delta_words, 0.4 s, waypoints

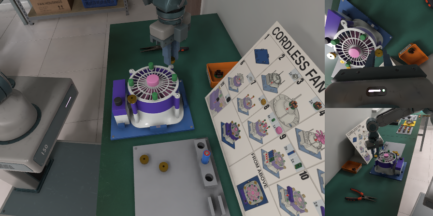R 7 397 503, 0 100 -2, 68 1 73, 22. Camera 542, -4 78 62, 100 5 0

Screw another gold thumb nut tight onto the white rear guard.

R down 25 away 5 ccw 5 close 22
